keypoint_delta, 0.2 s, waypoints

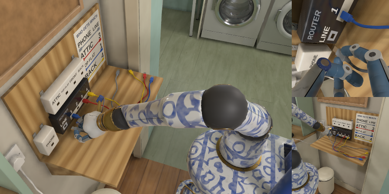R -242 749 542, -72 63 29, 58 78 -26, 20, tips 0 28 100, 12 3 143, -13 3 143. Base. Camera 827, 0 73 68, 100 0 0

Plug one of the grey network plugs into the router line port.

R490512507509507508490485514t500500500i481498490m519498490 B500500500
